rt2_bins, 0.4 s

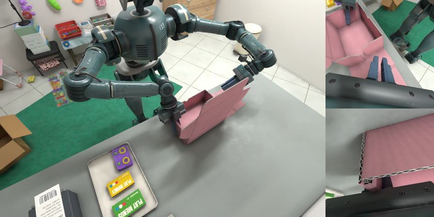R 517 -119 23, 49 0 -87, -1 100 0, 10. L 478 192 90, -27 -70 -66, -76 57 -30, 9. Base. Camera 793 -362 661, -52 32 -79, 54 84 -2

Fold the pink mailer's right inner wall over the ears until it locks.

0 128 128 135 128 128 128 234 134 174 121 208 79 31 255 128 128 128
